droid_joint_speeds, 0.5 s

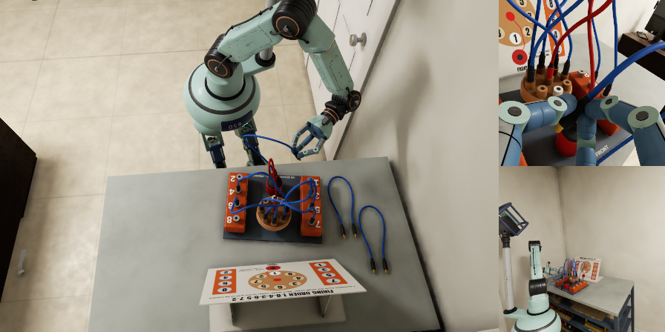R joints -38 30 113 -70 92 -104, 421 51 203, 33 -92 -23, -93 -28 -23, 6, tips 0 -14 146, 6 8 144, -4 8 143. Torso joints 272. Base. Camera 906 -359 1213, -44 21 -87, 44 90 0

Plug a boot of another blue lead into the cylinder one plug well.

[-0.04, 0.37, 0.03, -0.42, 0.03, -0.20, 0.84, 0.000, -0.006, 0.006, 0.007, 0.004, 0.010, -0.007, 0.003, 0.009, 0.000, 0.000, 0.000, 0.000]
